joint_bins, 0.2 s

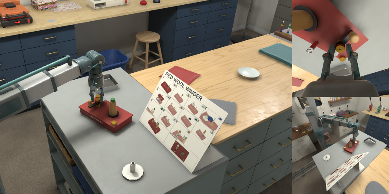R joints 59 96 113 113 0 -97 133, 402 -583 93, 0 0 -100, 20 98 0, 34. Torso joints 635. Base. Camera -911 -515 986, 80 -20 -56, -22 -98 4

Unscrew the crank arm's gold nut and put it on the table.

128 128 128 128 128 128 151 41 128 128 128 128
